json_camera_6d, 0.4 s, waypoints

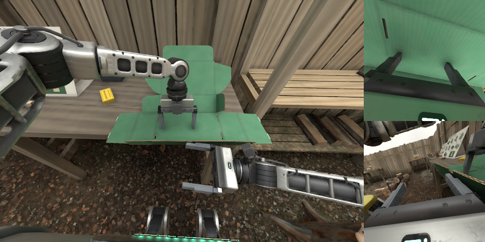R 18 119 339, -99 -14 0, 10 -73 67, 103. L -15 19 479, 0 84 55, 100 -1 1, 110. Base. Head 3 48. Camera 1207, 0 -66 -75
{"right": {"position": [0.018, 0.119, 0.339], "rotation": [0.089, -0.665, -0.742, 0.103, -0.735, 0.670], "gripper": 0.103}, "left": {"position": [-0.015, 0.019, 0.479], "rotation": [-0.015, -0.549, 0.835, 1.000, -0.012, 0.010], "gripper": 0.110}, "base": [0.000, 0.000, 0.000], "head": [0.044, 0.845]}

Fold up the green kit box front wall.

{"right": {"position": [0.017, 0.070, 0.370], "rotation": [-0.182, -0.667, -0.722, 0.093, -0.743, 0.663], "gripper": 0.104}, "left": {"position": [-0.015, 0.025, 0.484], "rotation": [-0.018, -0.548, 0.836, 1.000, -0.015, 0.012], "gripper": 0.110}, "base": [0.000, 0.000, 0.000], "head": [0.044, 0.845]}
